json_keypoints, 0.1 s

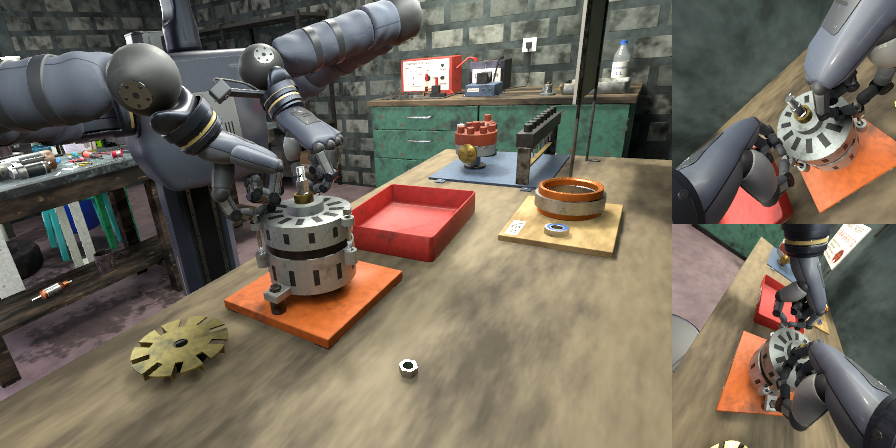R 497 -111 143, 1 -1 -100, 4 100 -1, 0, tips 16 37 105, 21 57 109, 7 44 64, -10 41 57, -22 41 52. L 460 14 143, 0 -1 -100, -98 -20 0, 0, tips 17 -36 106, 18 -57 108, 7 -43 65, -10 -41 57, -22 -41 52. Camera 1002 -345 345, -75 55 -37, 62 78 -9
{"right": {"points": [496.5, -110.1, 263.4, 496.7, -121.4, 143.5, 497.6, -101.4, 143.3], "thumb": [15.7, 36.7, 105.5], "index": [21.2, 56.8, 108.7], "middle": [6.7, 43.8, 63.7], "ring": [-9.9, 40.8, 56.8], "little": [-21.6, 41.0, 51.5]}, "left": {"points": [460.0, 15.1, 263.2, 450.6, 12.2, 143.2, 470.2, 16.3, 143.2], "thumb": [17.5, -36.1, 105.9], "index": [18.4, -56.8, 108.5], "middle": [6.5, -43.4, 64.5], "ring": [-9.7, -41.1, 57.1], "little": [-21.6, -41.0, 52.1]}}

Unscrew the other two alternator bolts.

{"right": {"points": [496.8, -110.5, 261.2, 500.9, -119.8, 141.3, 492.8, -101.6, 141.2], "thumb": [19.2, 47.0, 100.2], "index": [21.3, 44.5, 101.3], "middle": [6.7, 44.2, 63.6], "ring": [-9.9, 42.8, 56.0], "little": [-21.4, 41.5, 50.9]}, "left": {"points": [458.8, 12.5, 262.0, 450.6, 6.2, 142.0, 466.4, 18.5, 142.0], "thumb": [18.8, -46.1, 99.7], "index": [20.6, -45.8, 101.5], "middle": [6.5, -44.4, 63.0], "ring": [-10.2, -41.6, 56.7], "little": [-21.6, -41.9, 50.4]}}
